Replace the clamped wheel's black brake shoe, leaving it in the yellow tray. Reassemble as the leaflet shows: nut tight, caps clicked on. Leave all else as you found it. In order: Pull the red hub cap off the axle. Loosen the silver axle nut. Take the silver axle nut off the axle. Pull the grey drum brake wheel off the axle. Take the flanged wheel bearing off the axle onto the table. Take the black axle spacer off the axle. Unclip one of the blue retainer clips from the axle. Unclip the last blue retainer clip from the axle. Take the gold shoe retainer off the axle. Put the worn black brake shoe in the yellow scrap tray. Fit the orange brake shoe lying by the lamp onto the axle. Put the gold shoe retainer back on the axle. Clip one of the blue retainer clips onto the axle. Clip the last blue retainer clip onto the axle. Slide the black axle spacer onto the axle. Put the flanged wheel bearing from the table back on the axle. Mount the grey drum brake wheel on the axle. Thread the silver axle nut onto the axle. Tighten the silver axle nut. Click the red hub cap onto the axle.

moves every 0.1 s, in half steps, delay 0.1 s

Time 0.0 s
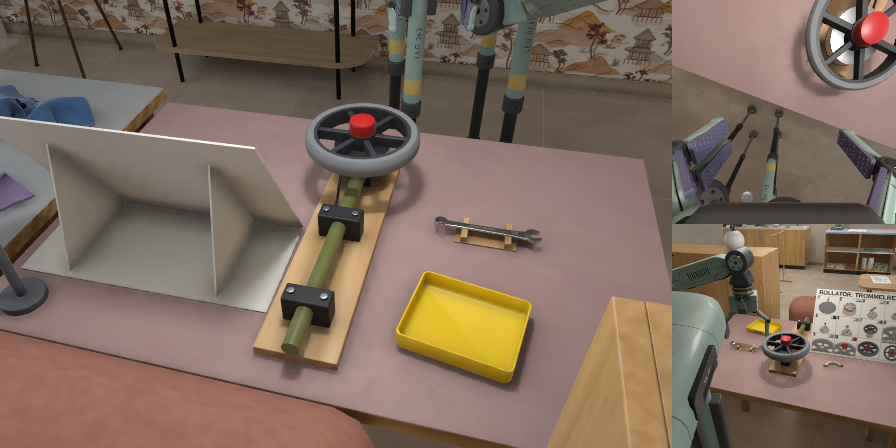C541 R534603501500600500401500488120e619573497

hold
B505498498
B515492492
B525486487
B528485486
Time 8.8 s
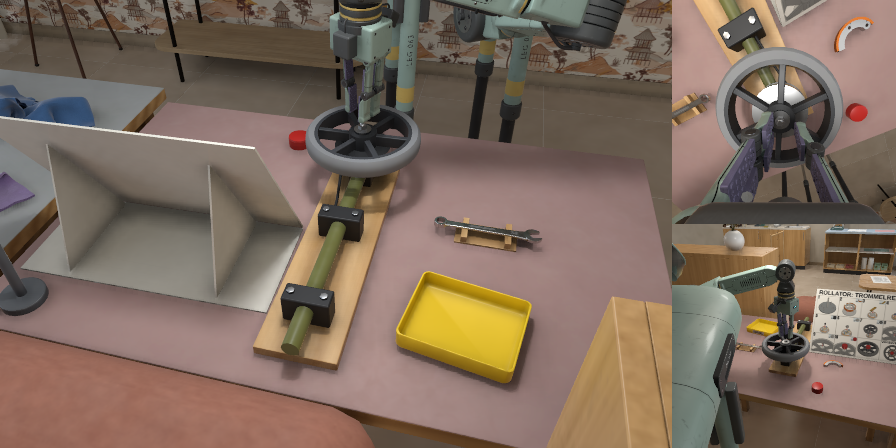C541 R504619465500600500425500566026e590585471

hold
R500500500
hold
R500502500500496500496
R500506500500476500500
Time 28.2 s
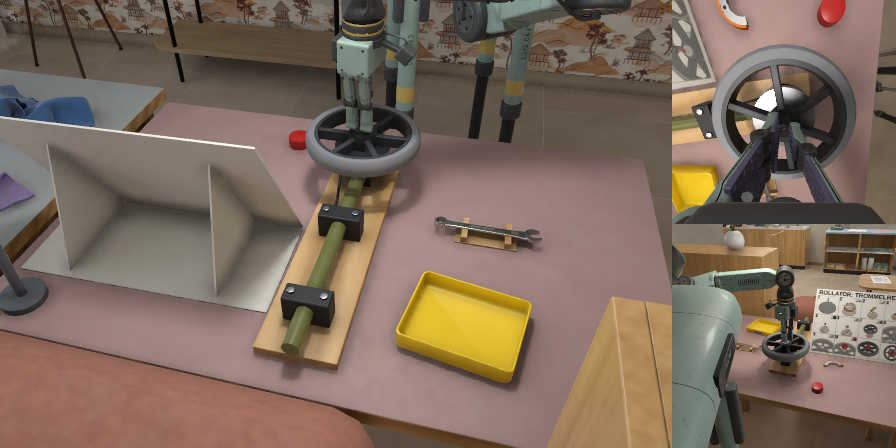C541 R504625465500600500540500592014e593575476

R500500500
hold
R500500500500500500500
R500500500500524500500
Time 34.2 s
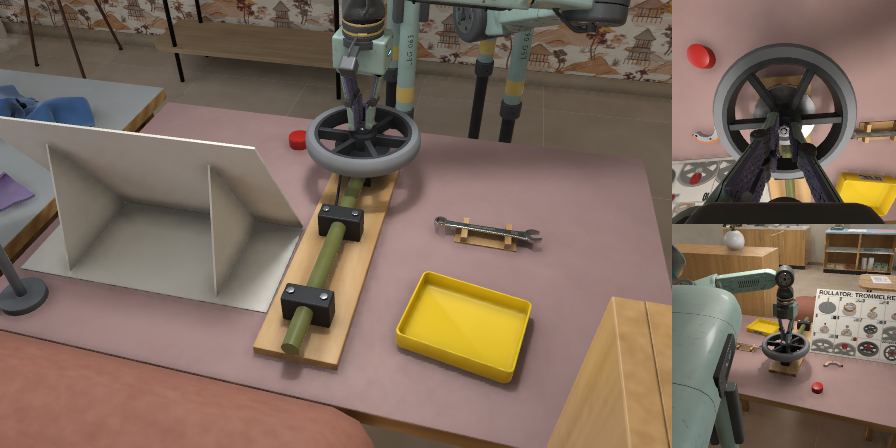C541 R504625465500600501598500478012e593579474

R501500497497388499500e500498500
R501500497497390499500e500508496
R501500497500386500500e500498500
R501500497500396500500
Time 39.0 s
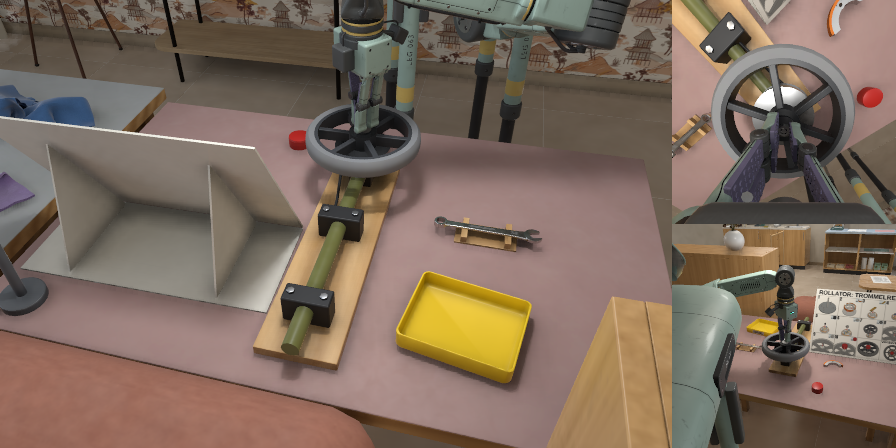C541 R504625465500600500441500581012e591586471

R500500500500456500500
R500500500500418500500
R499500498500398500500
R499500498500396500500
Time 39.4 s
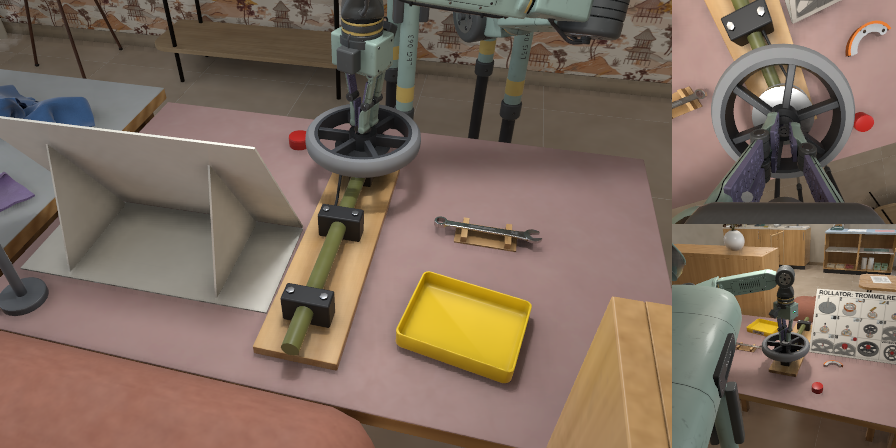C541 R504625465500600500410500543012e592581473

R499500498500392500500e502486506
R499500498500392500500e501496502
R499500498500396500500e499504498
R499500498500394500500e501498502
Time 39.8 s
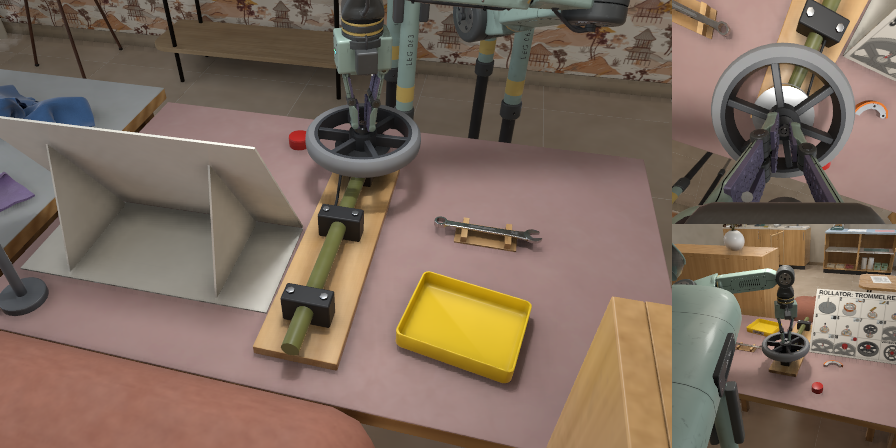C541 R504625464500600500406501466012e592579474

R499500498498394501500e502504499
R499500498498392501500e500498500
R499500498500392500500e499504498
R499500498500392500500e501498502
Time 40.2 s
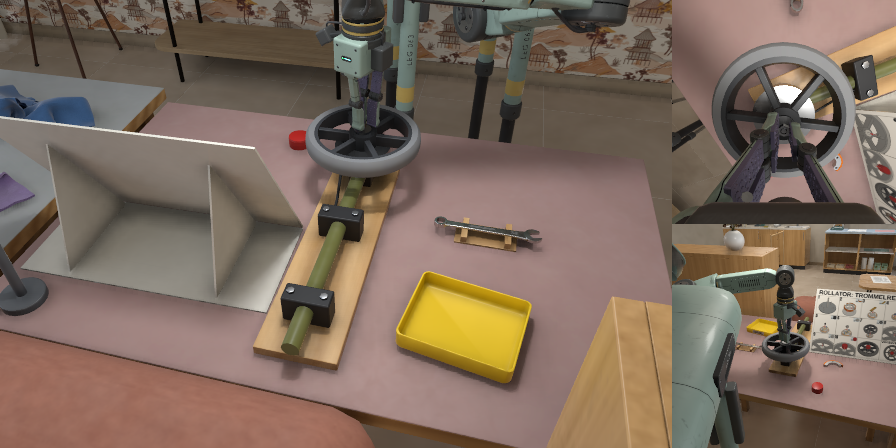C541 R504625465500600500458500409012e592579474

R499500498498396501500e500502500
R499500498498394501500e500498500
R498500497500394500500e499502498
R498500497500394500500e499494503
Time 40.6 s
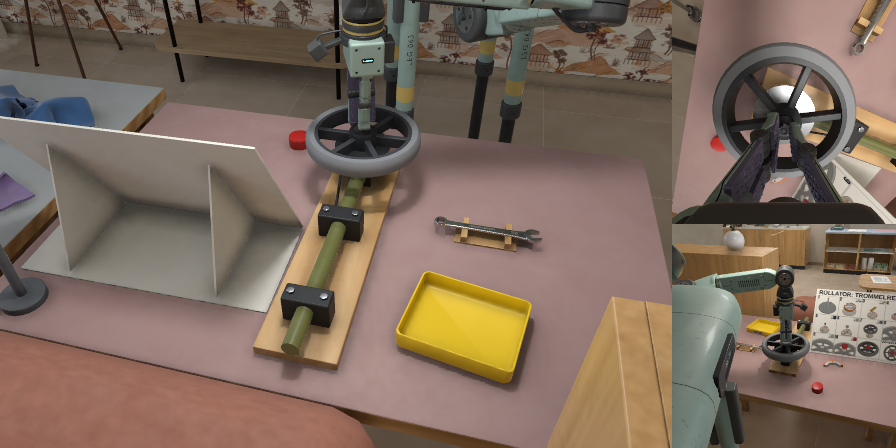C541 R504624465500600500524500403012e593579474

R498500497498394501500e499502498
R498500497498394501500e500500500
R500500496500392500500e499502498
R500500496499394498500e499496503
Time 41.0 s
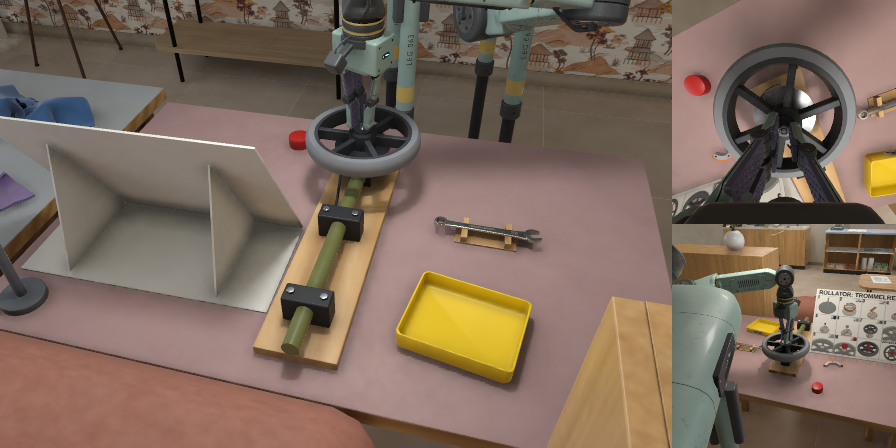C541 R504624465500600501585500448012e593579474

R501500497497394499500e499502498
R501500497497394499500e501498502
R501500497499392498500e500500500
R501500497500394500500e499496503
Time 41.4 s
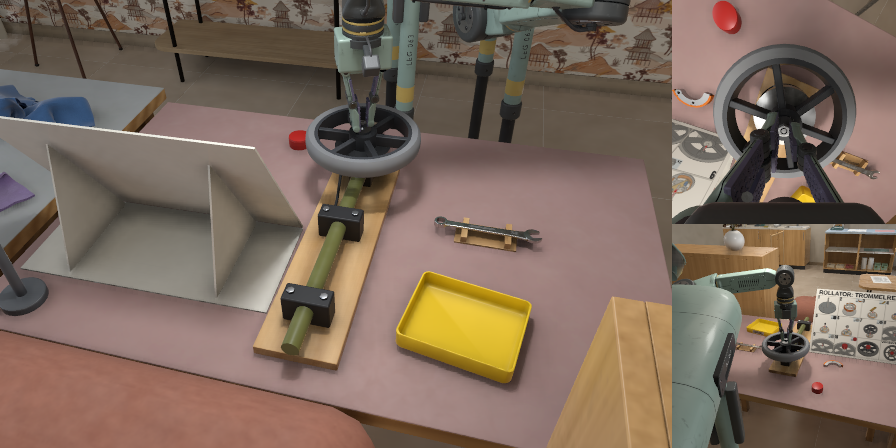C541 R504624465500600500595500533012e593578474

R501500497499394498500e499502498
R501500497499396498500
R501500497500410500500
R502500499500432500500e501476513
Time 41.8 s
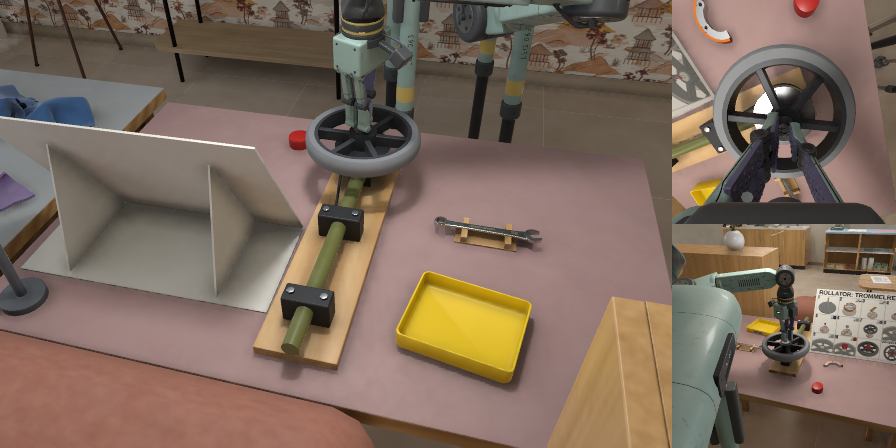C541 R504624465500600500548500587012e593575476

R502498499499460498500
R502494499
hold
hold
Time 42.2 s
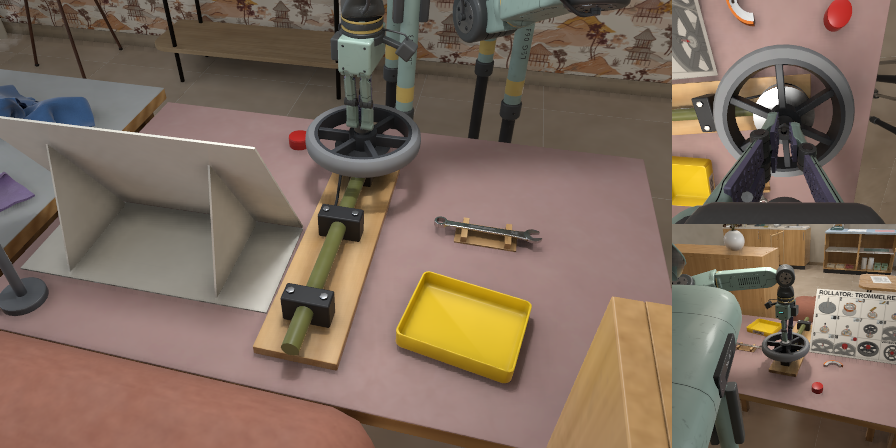C541 R504624465500600500532500595012e593573477

hold
R500478500500506500500
R497460507500518500500
R488460529500544500500
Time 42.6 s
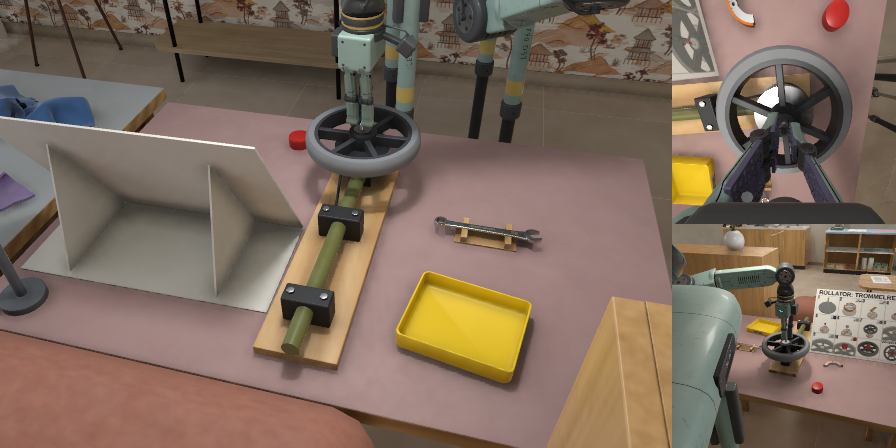C541 R504621465500600500535500594012e593573477

R476480551500568500500
R469500570500586500500e469526477
R466516579500594500500e461536473
R464530580500600500500e455542472
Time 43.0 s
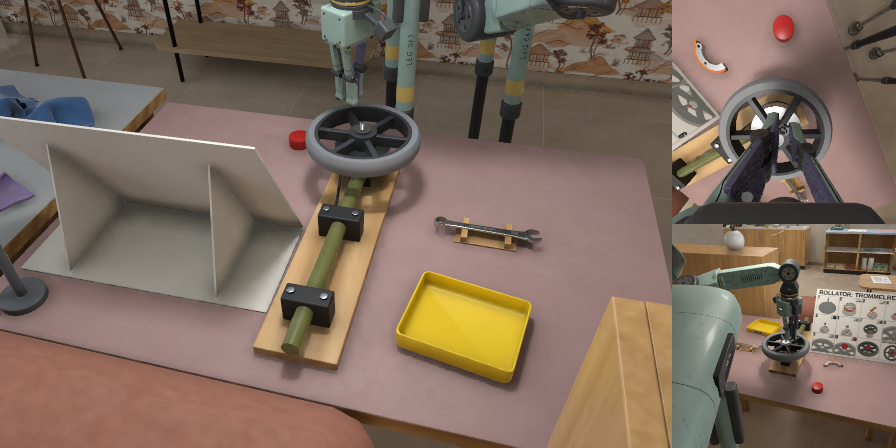C541 R499618476500600500577500564012e588574475

R466538579502600499500e451544472
R468546573502598499500e449548473
R470554572501600502500e449552476
R472562563501600502500e451556479
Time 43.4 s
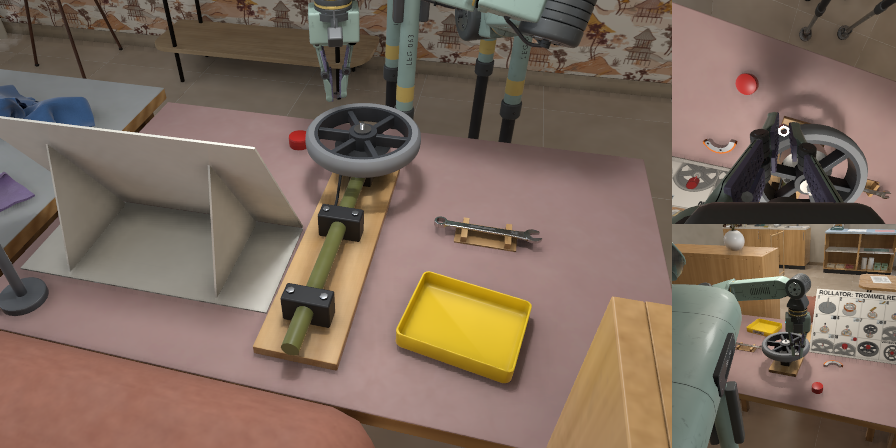C541 R491628495500600500599500487012e575586468

R476568558500600500500e451552484
R479576549500600500500e461534492
R483580540501598502500e471536492
R488582529503594501500
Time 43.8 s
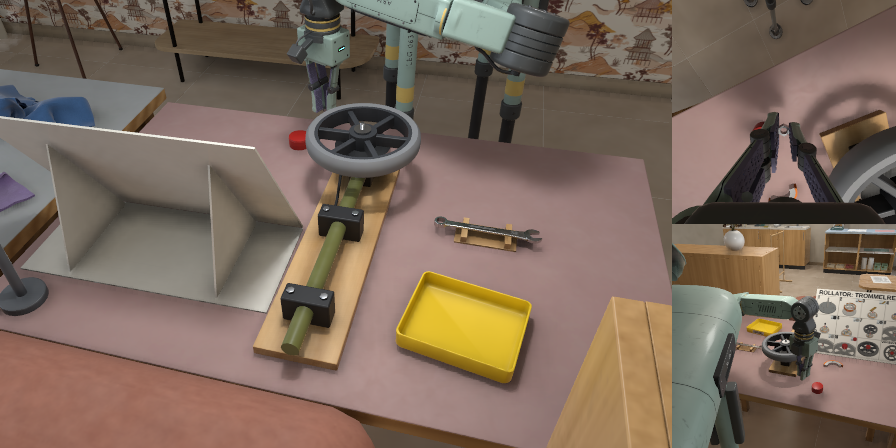C541 R486644505500600499565499424012e566595466

R493578519503586501500
R495556508500558500500
R499538503498534501500
R500520500
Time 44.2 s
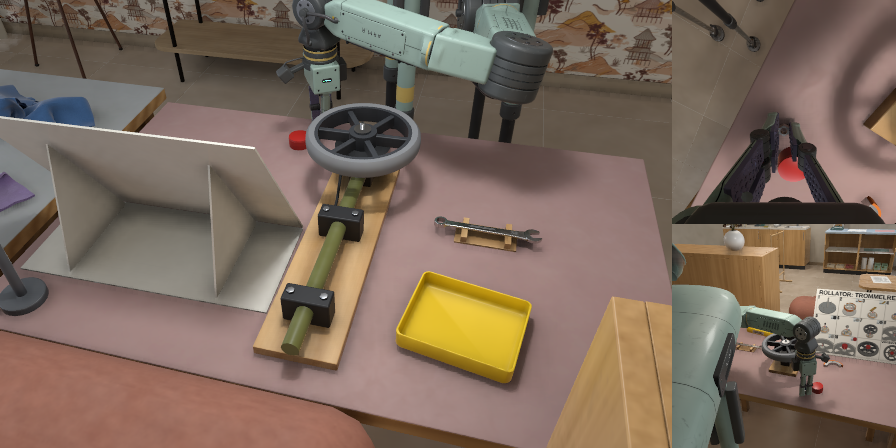C541 R485656508500600500526500403012e564603464

R502508499500504500512
hold
hold
hold
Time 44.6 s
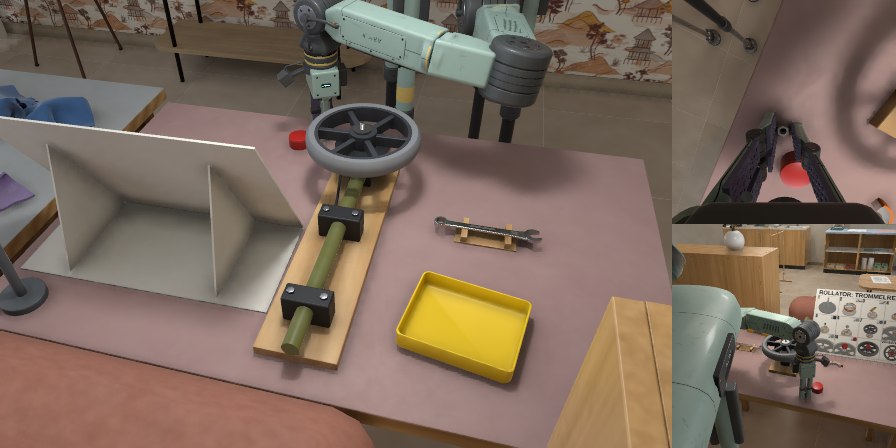C541 R485657508500600500522500403023e564605464

hold
hold
R500478500500504500540
R500450500500510500540
R503424493500528500540
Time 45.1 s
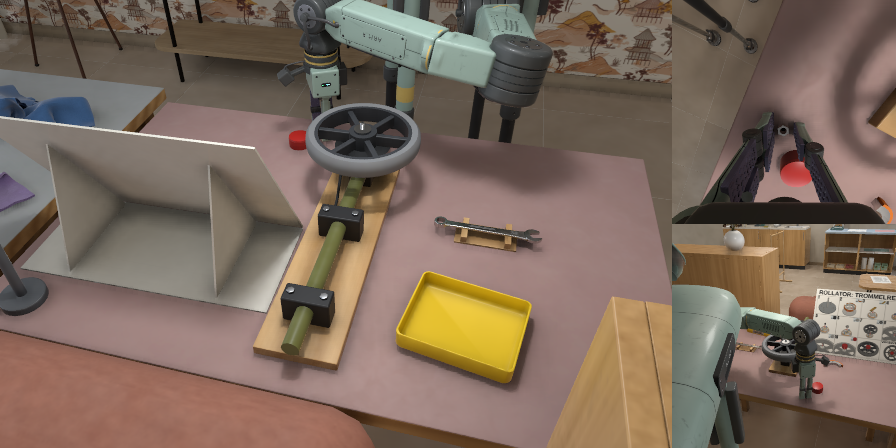C541 R485654508500600500520500402029e564602465

R506408487500548500540e515444509
R513404475500560500540e525438513
R519410464500562500535e536440515
R526420448502562499500e541460512
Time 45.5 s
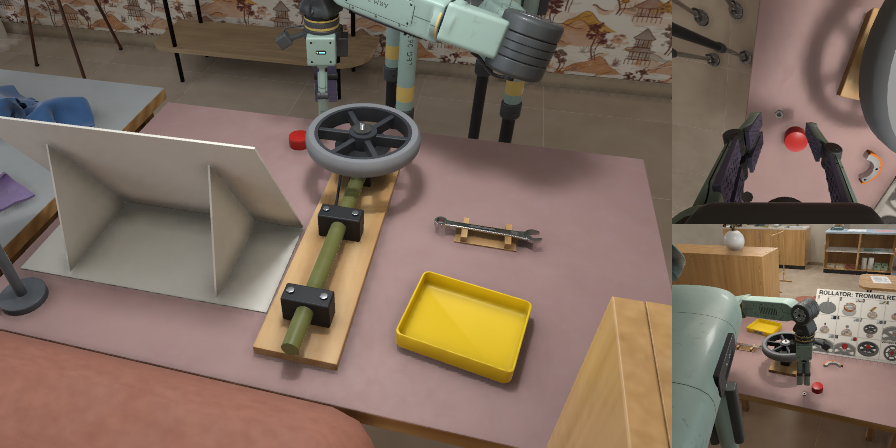C541 R487638505500600500491500400058e567594466

R531430437502560499500e548464512
R536446427500560500500e549480509
R539458417497562499500e554482510
R543476412499562498500e558484512
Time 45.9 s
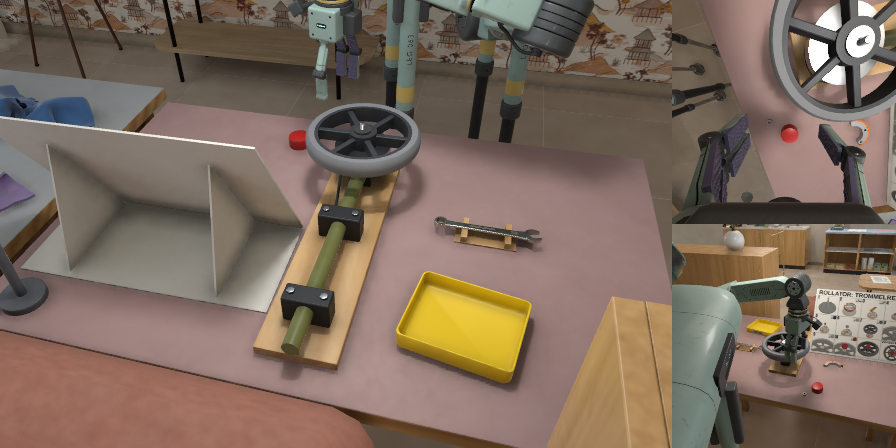C541 R494621490499600500443500418084e580586469

R545490411499560498500e554494510
R544510414500560500500e552508507
R541528419500560500500e547514506
R528546444498548501500e532528498
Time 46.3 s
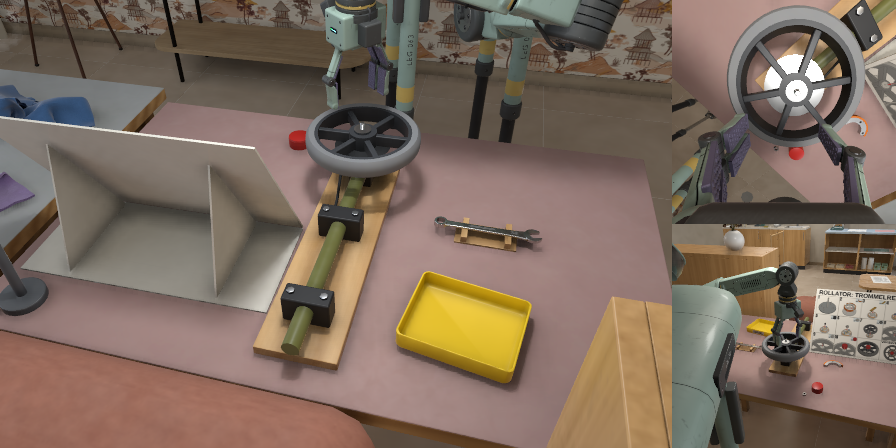C541 R504620471500600501413500451084e591586471

R515554469498536501500e523520499
R504546488499520498500e514502503
R501530497499506498460e508492505
R500518500498500501460e505494504
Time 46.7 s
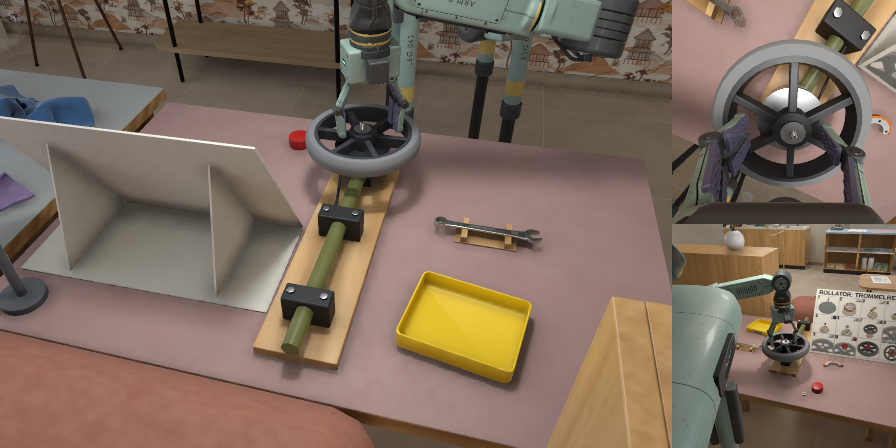C541 R507629465500600501404500472084e595589471

R502510499498500501460
R500502500500500500460
R500500500500500500490
R499500498500500500490
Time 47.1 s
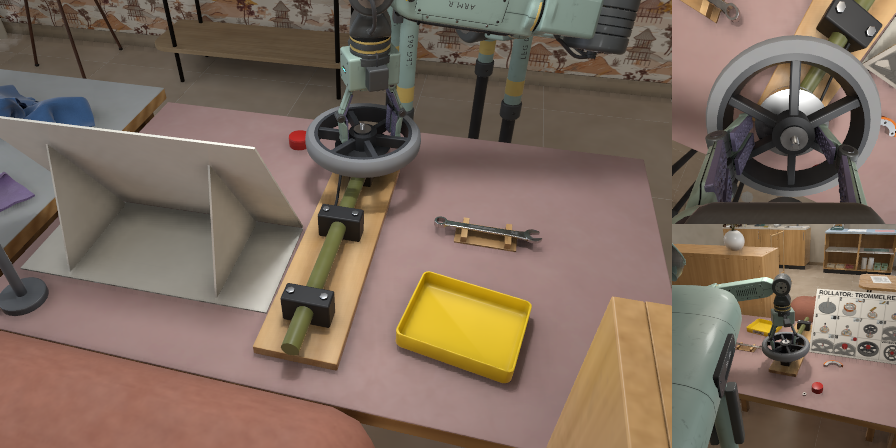C541 R507632465500600500404500472074e595588471

R499502498500498500490
R499502498500498500490
hold
hold
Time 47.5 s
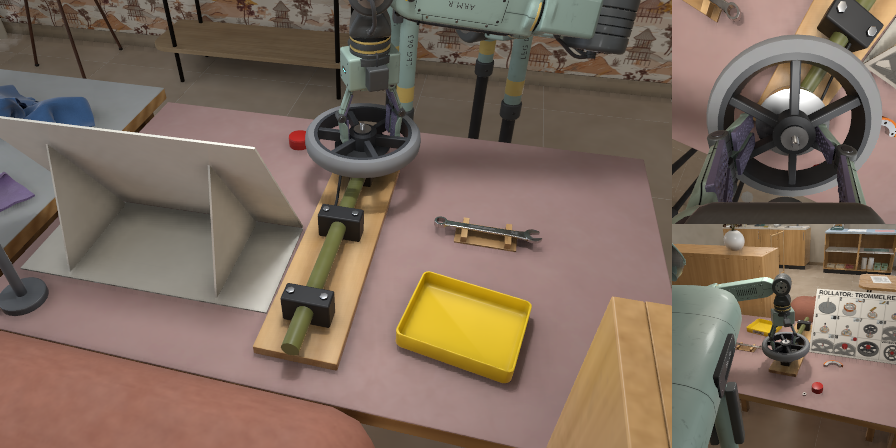C541 R507632465500600500404500472073e595588471

R499482498
R499460498
R499424498
R500404500
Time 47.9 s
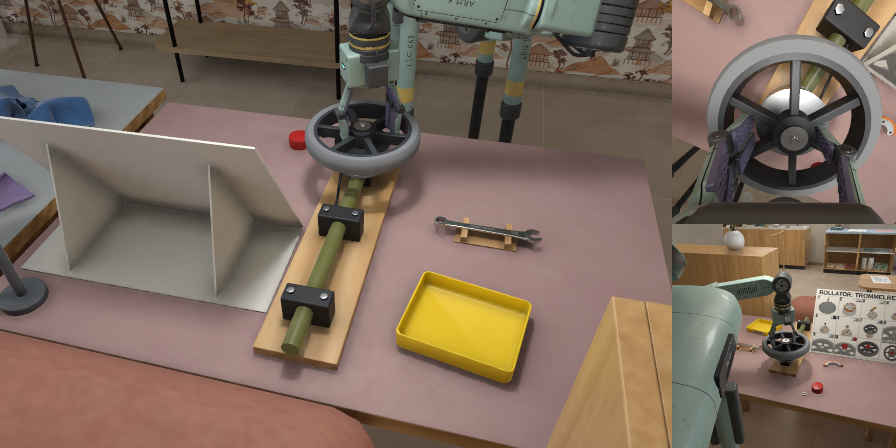C541 R507629465501600501404501472073e595587472

R502400499
R507412500
R530444502
R557478504
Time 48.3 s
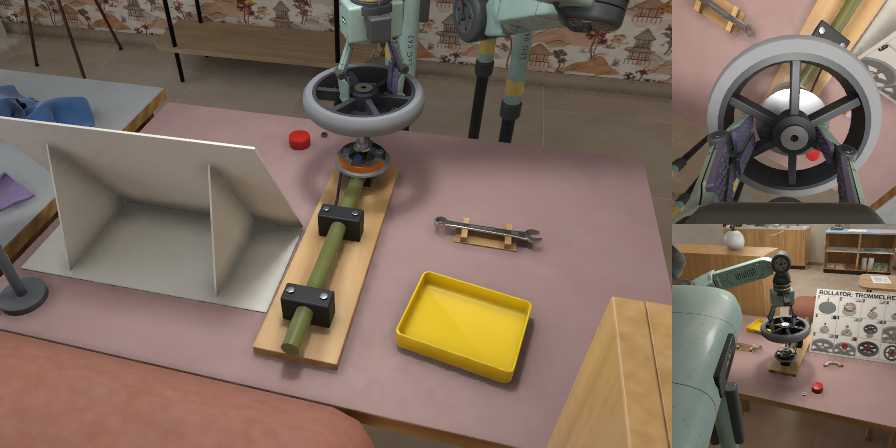C541 R507610465500600500404500471073e592578474

R582512502
R596530502
R596544502e599526536
R592552502e598516549
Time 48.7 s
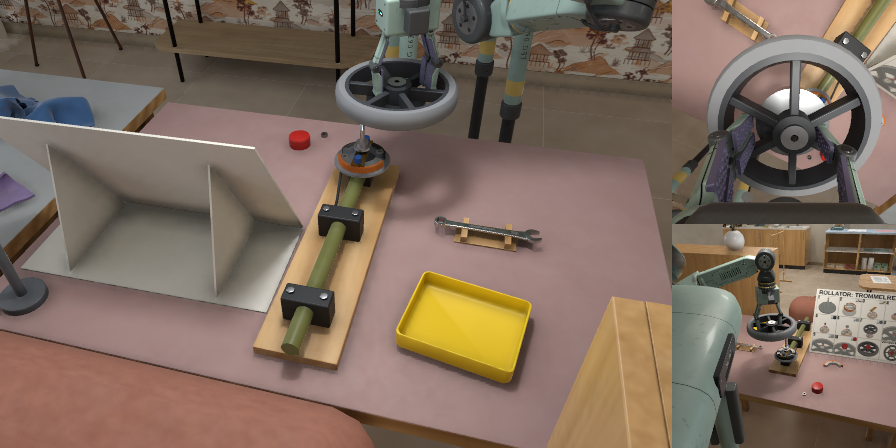C541 R523611465500600500404500471073e607582478

R590562504e591526548
R583568503e583528551
R570576502e571522552
R563584502e563532545
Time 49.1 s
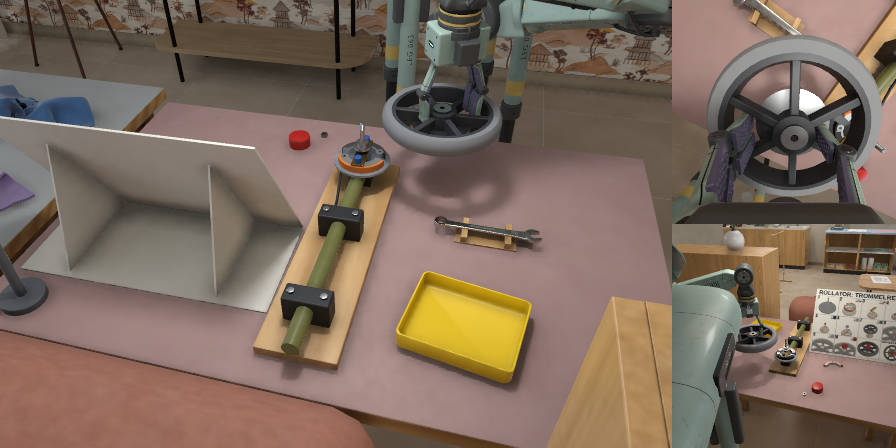C541 R542625466500600500404500472073e626587488

R546582501e547544529
R529574500e530540517
R514558500
R506536501
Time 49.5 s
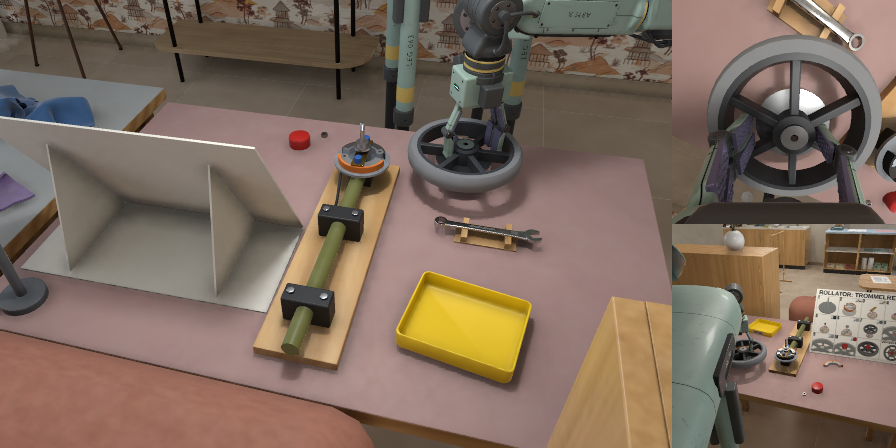C541 R552643466500600500404500471073e637595495

R501514502
R500506500500500500511
R500504500
hold
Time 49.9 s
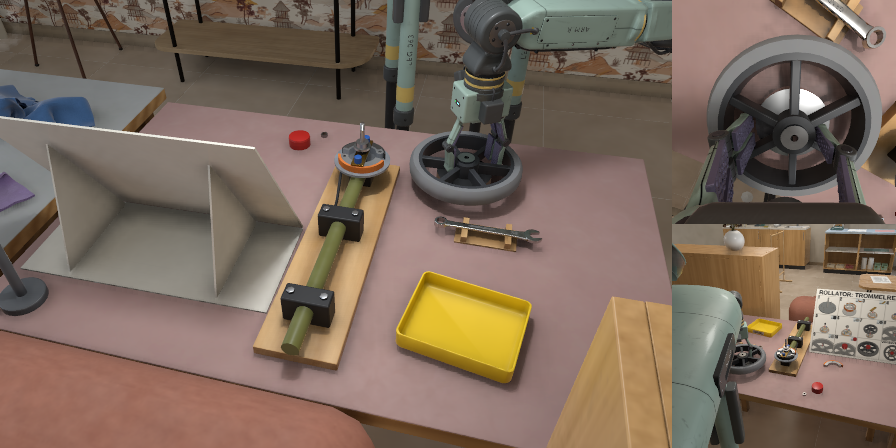C541 R553648466500600500404500471075e638598495

hold
hold
hold
R500472500500502500500
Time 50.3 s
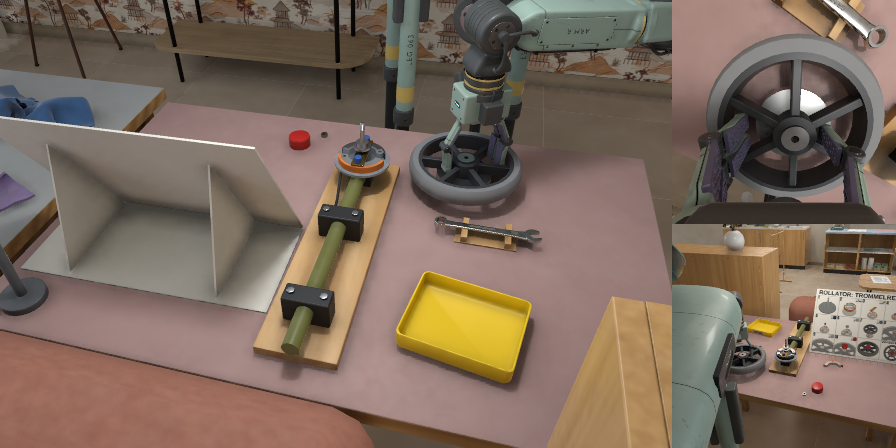C541 R553649466500600500404500471084e638598496

R496442500500504500500
R474422500500514500500
R451418498500524500460
R426428496500530500500
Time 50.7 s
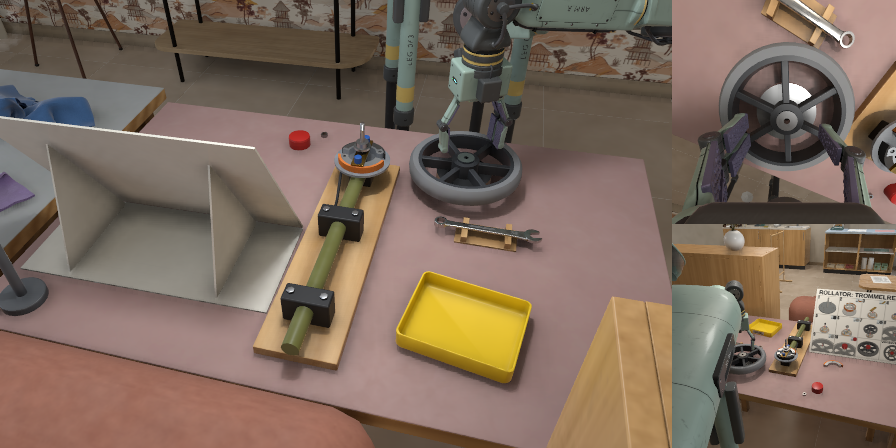C541 R550636466500600500402500478084e635593494

R407442496500530500500
R395458496500530500500
R391468497500530500500
R385476496500532500500
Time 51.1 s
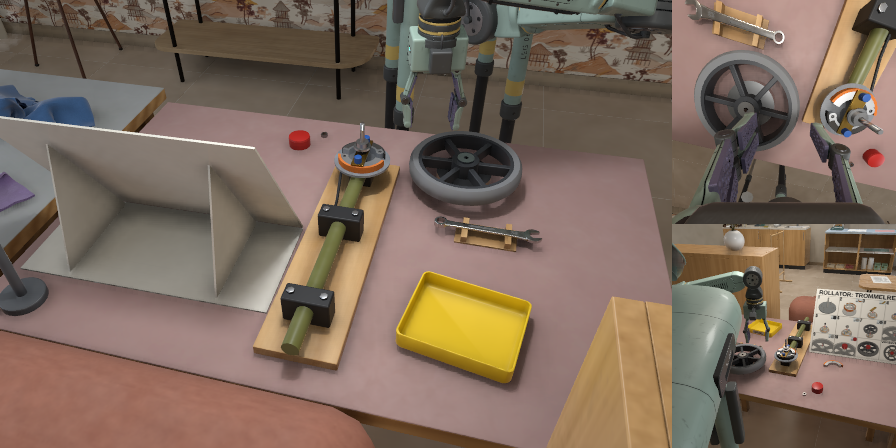C541 R527623465501600500400501503056e613584480

R391482494498530501500
R407486496499524503500
R430490498499518503500
R458496498498512501500
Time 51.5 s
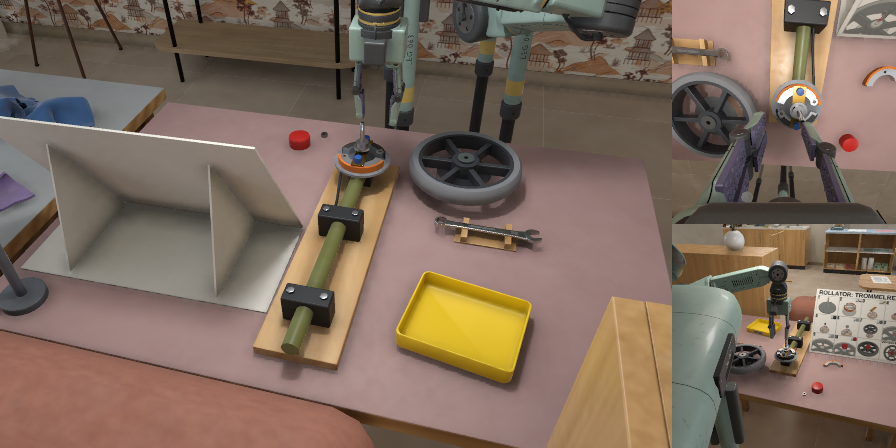C541 R509620465500600501402500520044e597582474

R477498498498506501500
R492500498
hold
hold
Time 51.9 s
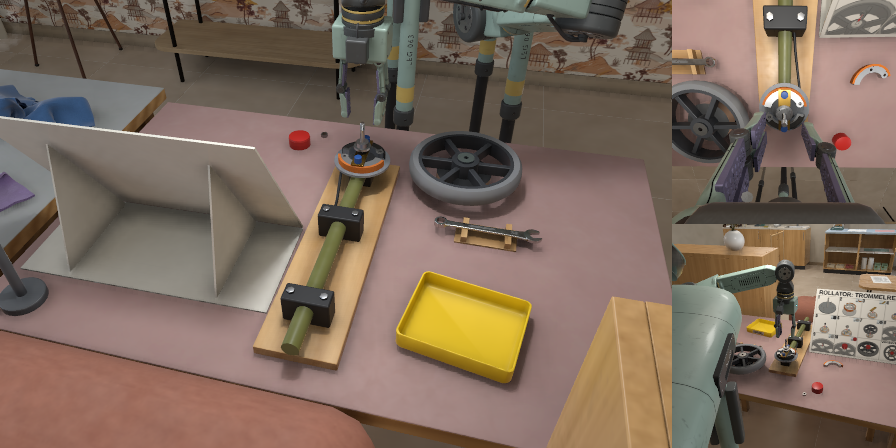C541 R504620464500600500403500524044e591582472

R500500500
R500504500500500500494
R500520500
R500540500
R500550500
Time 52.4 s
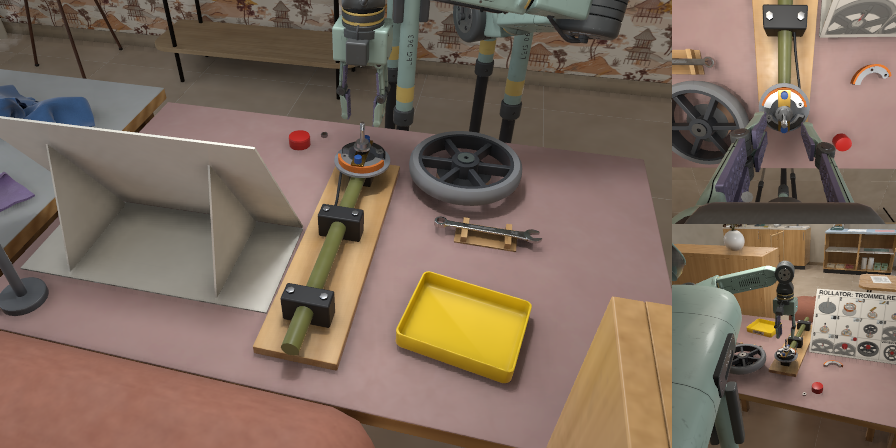C541 R504622464500600500403500524040e591583472

R498552501e508518495
R500540500
R500528500500500500462
R500516500
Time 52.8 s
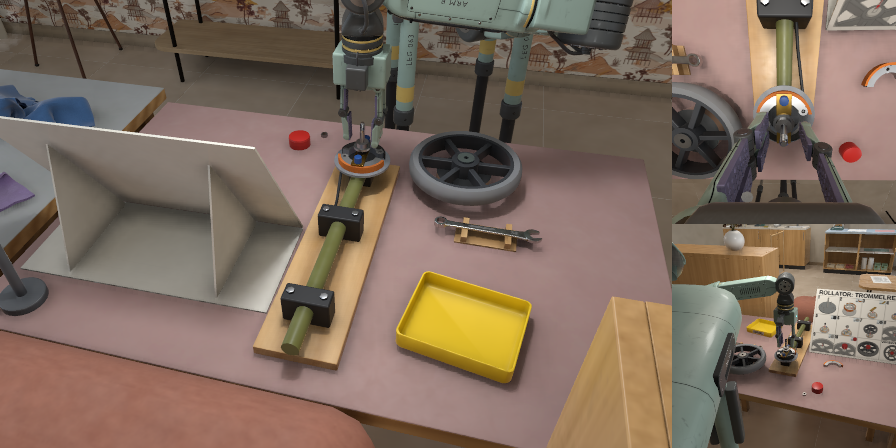C541 R504633464500600500403500524038e593587471

R500506500
hold
hold
R500482500
